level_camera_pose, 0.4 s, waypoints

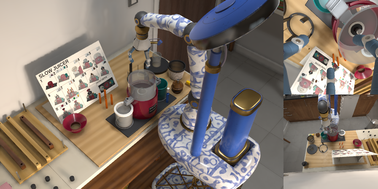R 5 1139 1363, 0 100 -2, -51 -2 -86, 87, tips 0 -52 147, 45 26 147, -45 26 147. Base. Camera 1433, 0 72 70, 100 0 0
R501785591500600498449498414087t500500500i500500500m500500500 B500500500

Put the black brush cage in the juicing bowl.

R501808621500600499436499423088
